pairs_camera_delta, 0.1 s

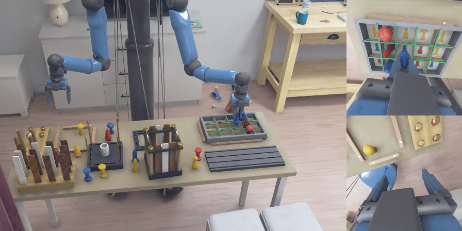R -605 -81 1894, -8 85 52, -100 -5 -7, 94. L 340 -1 1899, -1 81 59, -100 0 -3, 22. Base. Camera 1226, 1 -81 -59

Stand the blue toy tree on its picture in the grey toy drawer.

R: position x=+0 y=+0 z=+0 | L: position x=-1 y=+4 z=+3 grip=-22 | base forward=+0 left=+0 turn_left=+0.0
